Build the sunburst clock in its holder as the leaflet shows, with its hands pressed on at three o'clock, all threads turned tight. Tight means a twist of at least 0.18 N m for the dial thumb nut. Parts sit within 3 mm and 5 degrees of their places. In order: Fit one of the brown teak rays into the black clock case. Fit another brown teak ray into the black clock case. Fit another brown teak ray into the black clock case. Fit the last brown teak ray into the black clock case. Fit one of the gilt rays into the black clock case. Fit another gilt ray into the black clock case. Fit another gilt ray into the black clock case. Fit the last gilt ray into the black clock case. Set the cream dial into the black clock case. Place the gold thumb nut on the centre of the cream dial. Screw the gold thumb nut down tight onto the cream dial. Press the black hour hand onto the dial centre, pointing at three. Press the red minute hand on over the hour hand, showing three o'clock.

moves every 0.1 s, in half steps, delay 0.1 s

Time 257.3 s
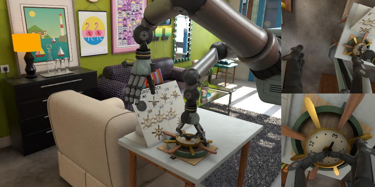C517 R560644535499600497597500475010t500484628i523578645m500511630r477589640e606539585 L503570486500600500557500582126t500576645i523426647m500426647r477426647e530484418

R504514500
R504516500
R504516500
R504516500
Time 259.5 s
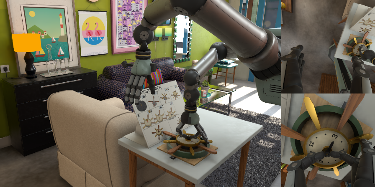C517 R560644535499600497597500475012t500482629i523590639m500512630r477594636e606540585 L502570486500600500557500582126t500576645i523426647m500426647r477426647e530484418

R504490500i500506496r500503497
R504490500
R502490500i500502498r500501499
Ri500502498
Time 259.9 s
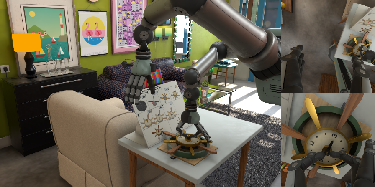C517 R561642535499600497597500475011t500483629i523598634m500511630r477597633e606539585 L502570486500600500557500582126t500576645i523426647m500426647r477426647e530484418

Rm500499500
Ri500501499
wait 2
R502498500m500501500r500501500
R502496500t500497500i500502498m500504500r500502498
Rt500495500i500504497m500509500r500503497
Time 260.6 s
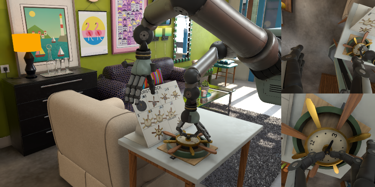C517 R560642535499600497597500475010t500484629i523599632m500511630r477599632e606538585 L502570486500600500557500582126t500576645i523426647m500426647r477426647e530484418

Rt500494500m500509500r500503497
hold
hold
hold
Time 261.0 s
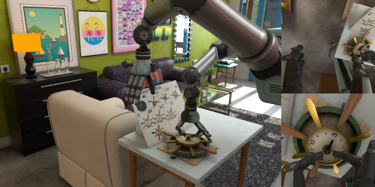C517 R560642534499600497597500475023t500479629i523603629m500519630r477602630e606538585 L502570486500600500557500582126t500576645i523426647m500426647r477426647e530484418

hold
R504484502
R504468506500506500500
R508456530500526500500
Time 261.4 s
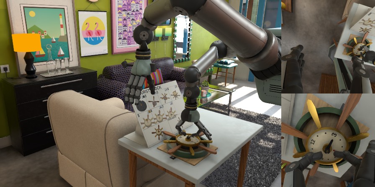C517 R561641535499600497597500475025t500478629i523603629m500521630r477602629e606538585 L502570486500600500557500582126t500576645i523426647m500426647r477426647e530484418

R517454556500548500500
R525458582500564498500e545468555
R533468598500570498500e553458557 Le498502508
R539476603500570498500e565470561
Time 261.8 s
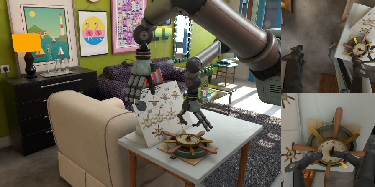C517 R564631549498600498579500439025t500478629i523603629m500521630r477602629e613532595 L503571486500600500557500582126t500576645i523426647m500426647r477426647e530484418

R541480605500568498500
R543484607500566498500
R547486609500566498500
R547490607500562498500
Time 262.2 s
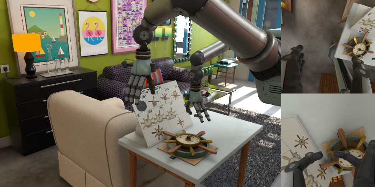C517 R572627569498600498544499410025t500478629i523603629m500521630r477602629e630528608 L502570486500600500557500582126t500576645i523426647m500426647r477426647e531484418

R547492609500560500500
R549494611500560500500e576482531
R549494611500560500500e568472523
R547494611500562500500
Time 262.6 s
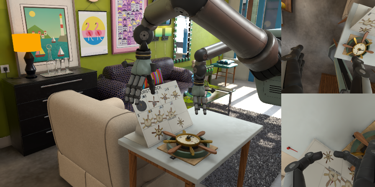C517 R584625596498600498493498400025t500478629i523603629m500521630r477602629e648527617 L503570486500600500557500582126t500576645i523426647m500426647r477426647e530484418

R547498609500562498500
R547500609500562498500
R545500611500564500500
R539504607500564500500
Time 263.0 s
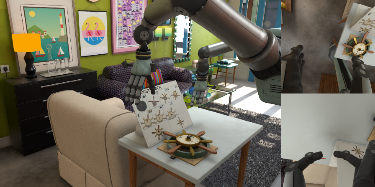C517 R594625621498600498448498415025t500478629i523603629m500521630r477602629e662526621 L503570486500600500557500582126t500576645i523426647m500426647r477426647e530484418

R537508610500570500500e518508502
R531510604500572500500
R523514600502574500500
R511522592502582500500
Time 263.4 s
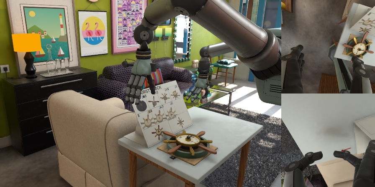C517 R601627644497600499412497453025t500478629i523603629m500521630r477602629e668528621 L503570486500600500557500582126t500576645i523426647m500426647r477426647e530484418

R493530576502586502500
R463540546502584502500
R438550519500584500500
R418554489502576500500
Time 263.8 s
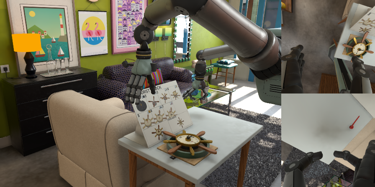C517 R599633659496600500400496508025t500478629i523603629m500521630r477602629e659535620 L503570487500600500557500582126t500576645i523426647m500426647r477426647e530484418

R408556465502566502500
R409554453502552502500
R421546451502538502500
R445536461502524502500
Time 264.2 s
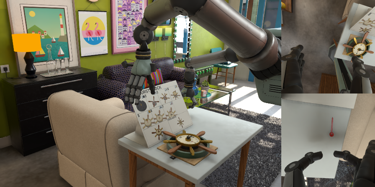C517 R578647653497600502419496558025t500478629i523603629m500521630r477602629e637546610 L502570486500600500557500582126t500576645i523426647m500426647r477426647e530484418

R472528476502512502500
R490518488e470516476
R500508494e482508488
R504500498500500500500e488502490
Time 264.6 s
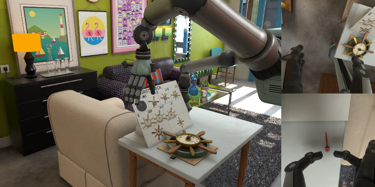C517 R572653649496600503424495565025t500478629i523603629m500521630r477602629e627552602 L503571486500600500557500582126t500576645i523426647m500426647r477426647e530484418

Re490502490
hold
hold
hold
hold
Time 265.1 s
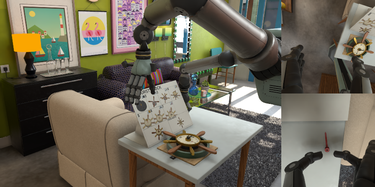C517 R572653649496600503424495565025t500478629i523603629m500521630r477602629e626552602 L503570486500600500557500582126t500576645i523426647m500426647r477426647e530484418

R508498496
R508496494
hold
hold
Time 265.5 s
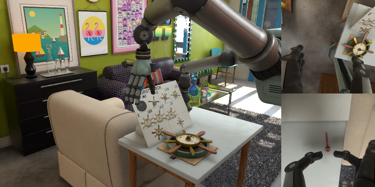C517 R572653649496600503424495565025t500478629i523603629m500521630r477602629e627551603 L503570486500600500557500582126t500576645i523426647m500426647r477426647e530484418

hold
R504510496
R504524496
R504528496500502500500
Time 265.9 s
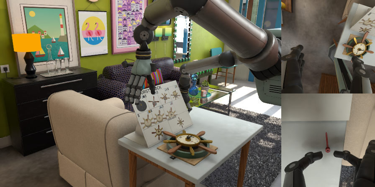C517 R572655649496600503424495565025t500478629i523603629m500521630r477602629e627552602 L503570486500600500557500582126t500576645i523426647m500426647r477426647e530484418

R502520498
R502510496502500500500
R504504496e500502498
Re506500504
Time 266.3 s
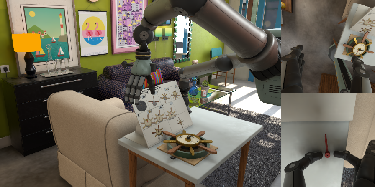C517 R571658649497600503425495566025t500478628i523603629m500521630r477602629e620557595 L502570486500600500557500582126t500576645i523426647m500426647r477426647e530484418

Rt500499501
Rt500499502
hold
hold
hold
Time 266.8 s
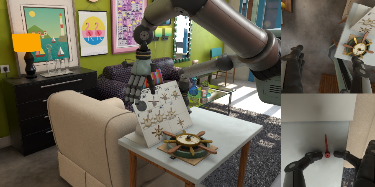C517 R571658649497600503425495566025t500478628i523603629m500521630r477602629e621556596 L503570486500600500557500582126t500576645i523426647m500426647r477426647e530484418

Rt500501502m500499501
R506500496t500504501m500496500
Rm500495500
Rt500504501m500495500
Rt500503500m500495500
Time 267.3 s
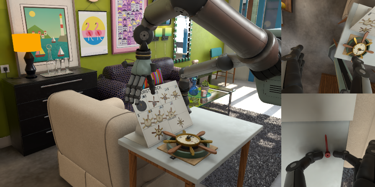C517 R572658649497600503425495566022t500479629i523603629m500519631r477602629e621556596 L503570486500600500557500582126t500576645i523426647m500426647r477426647e530484418

Rm500495500
Rt500503500m500495500
Rt500503501m500495500
Rt500503501m500495500
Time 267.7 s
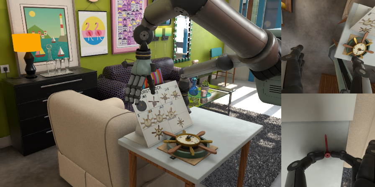C517 R571658649497600503425495566013t500482628i523603629m500513631r477602629e621556596 L503570486500600500557500582126t500576645i523426647m500426647r477426647e530484418

Rt500499500i500499501m500498499r500499501
Rt500500499i500497503m500498498r500497503
Ri500496504r500496504
R506500496t500502500i500495504m500496498r500495504
R506490496r500494505e500498500
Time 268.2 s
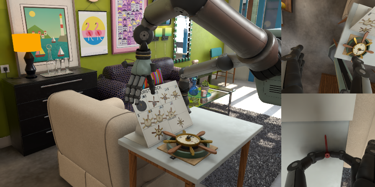C517 R571658649497600503425495566011t500483628i523600631m500511630r477600631e621556596 L502570486500600500557500582126t500576645i523426647m500426647r477426647e530484418

R510480496500498502500e510496512
R528472506500486502500i500501499r500495504e549484549
R550468513500470500500e583472573
R568466519500450500500e593466571
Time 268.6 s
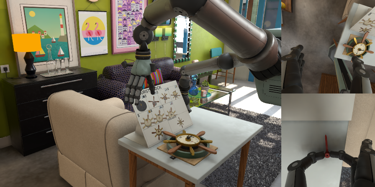C517 R573656650496600503422495562010t500483629i523593637m500510630r477595636e627554601 L502571486500600500557500582126t500576645i523426647m500426647r477426647e530484418

R580472519498436500500e589470553
R580474515498428500500e581468541
R576472507498422500500e572464533
R566474495498422500500
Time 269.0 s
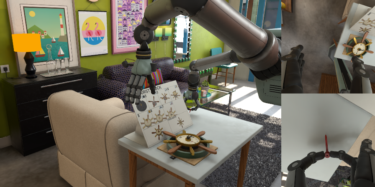C517 R587650654495600502404495529010t500483629i523593637m500510630r477592638e648546615 L503570486500600500557500582126t500576645i523426647m500426647r477426647e530484418

R554476485500422500500
R544478473500420500500
R531478462498418500500
R517480446498418500500
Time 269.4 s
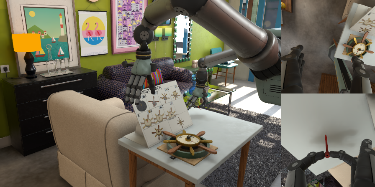C517 R600645652495600499405495470010t500483629i523593637m500510630r477592638e663539620 L503570486500600500557500582126t500576645i523426647m500426647r477426647e530484418

R505482434500422500500
R493482424500424500500
R483484416500424498500
R475486410500426498500t500503498i500503498m500497499r500501499
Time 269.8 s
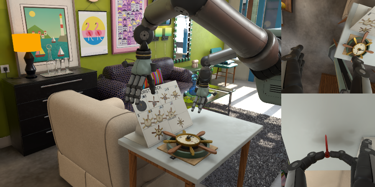C517 R602641637497600496445495417010t500483629i523593637m500510630r477592638e668535621 L503570486500600500557500582126t500576645i523426647m500426647r477426647e530484418

R469486406500430500500
R467488404498432500500e452482493
R463488402498432500500r500499501e442482489
R461488403500434500500
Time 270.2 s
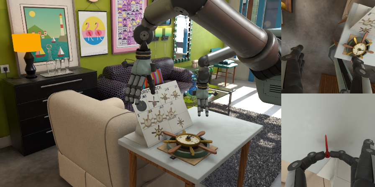C517 R596638620499600496490496401010t500484628i523595636m500511631r477593637e661532620 L503570486500600500557500582126t500576645i523426647m500426647r477426647e530484418

R459490401500434500500
R457490403498434500500r500501499
R455488401498432500500
R459490405500434500500
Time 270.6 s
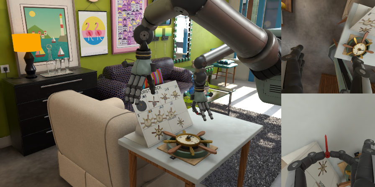C517 R587636599502600496540496409009t500484628i523596635m500511631r477592638e647530616 L503570486500600500557500582126t500576645i523426647m500426647r477426647e530484418

R461490405500434500500r500499500e419486461
R461490405498430500500
R463490408498430500500
R465490408500428502500
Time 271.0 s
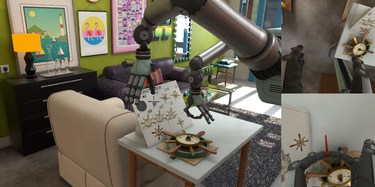C517 R577634578504600497580495440009t500484628i523596635m500511631r477592637e630527608 L502570486500600500557500582126t500576645i523426647m500426647r477426647e530484418

R467490414500428502500
R469492416500426500500
R473492420500424500500
R475494422498422500500e445480435
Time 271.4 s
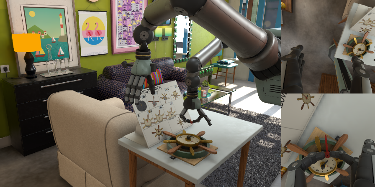C517 R568632556505600500600495499009t500484628i523596635m500511631r477591637e615524596 L502571486500600500557500582126t500576645i523426647m500426647r477426647e530484418

R477498426498422500500
R481504436500430502500
R485510446500438502500
R494518464498458500500
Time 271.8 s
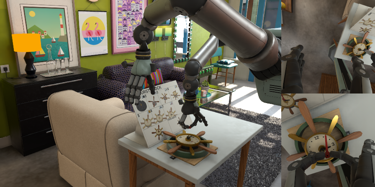C517 R562632541504600502587495548009t500484628i523596635m500511631r477591637e604521582 L502571486500600500557500582126t500576645i523426647m500426647r477426647e530484418

R498524480498476500500
R502518494500490502500
R502508498
R504504500
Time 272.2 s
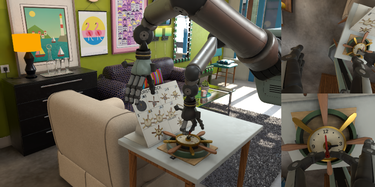C517 R560637535503600503570495571009t500484628i523596635m500511631r477591637e600523577 L502571486500600500557500582126t500576645i523426647m500426647r477426647e530484419

R504502500
R502502500
hold
hold
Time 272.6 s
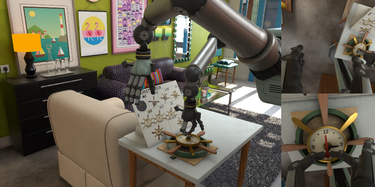C517 R560638534503600503571496571009t500484628i523596635m500511631r477591637e600524576 L503570486500600500557500582126t500576645i523426647m500426647r477426647e530484418

hold
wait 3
R502500504
R500500504
hold
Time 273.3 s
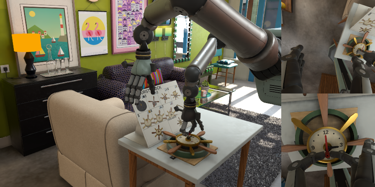C517 R560638535503600503571496571009t500484628i523596635m500511631r477591637e600524577 L502570486500600500557500582126t500576645i523426647m500426647r477426647e530484418

hold
R504498500
Rt500501500m500496498r500499501
R502500504500498498500
R502502506
R502502504498498500500
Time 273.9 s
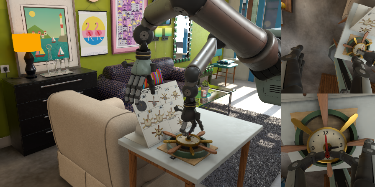C517 R560638535503600503570495571010t500484628i523596635m500511631r477591638e600524576 L503570486500600500557500582126t500576645i523426647m500426647r477426647e530484418

hold
R504498500500500500500
hold
hold
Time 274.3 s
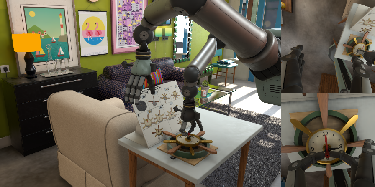C517 R560639536504600502570496572010t500483629i523596635m500511631r477590638e600524577 L502570486500600500557500582126t500576645i523426647m500426647r477426647e530484418

hold
R502500500
R504502500500498500500
R504504500
R504504500
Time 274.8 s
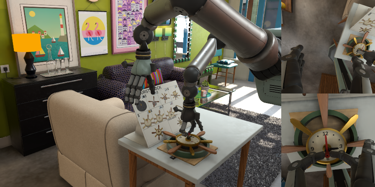C517 R560639536504600503569495572010t500483629i523596635m500511631r477590638e600524577 L502570486500600500557500582126t500576645i523426647m500426647r477426647e530484418

R504504500
R502504500
R502506500
hold
